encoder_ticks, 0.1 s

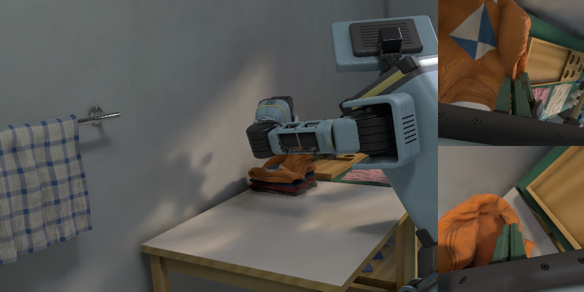R joints 104 58 -88 126 22 -59 106, 575 -204 837, 80 19 -57, -11 -89 -45, 2. L joints 115 9 -75 81 81 -69 78, 578 -105 909, 18 -52 -83, 9 -84 54, 4. Torso joints 321. Base. Camera -501 1437 1280, 68 -71 -18, -73 -68 -7
3234,2705,1050,3482,2300,1377,3255,2,3362,2151,1199,2970,2969,1259,2940,4,321,0,0,2048

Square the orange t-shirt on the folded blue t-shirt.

3258,2701,1026,3490,2286,1370,3197,3,3363,2151,1200,2971,2969,1259,2940,4,320,0,0,2048
